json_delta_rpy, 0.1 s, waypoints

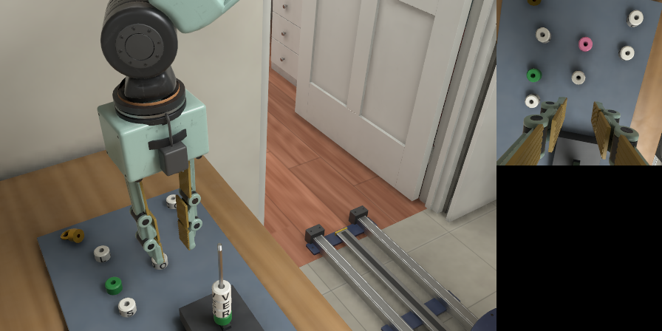R 907 -342 946, -1 2 -100, -100 -6 1, 41. Base. Camera 1092 204 1526, -40 -68 -61, -86 51 0

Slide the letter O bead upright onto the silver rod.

{"arm": {"position": {"x": 9.3, "y": -42.2, "z": -28.7}, "rotation": {"roll": -1.1, "pitch": -0.6, "yaw": 1.3}}}
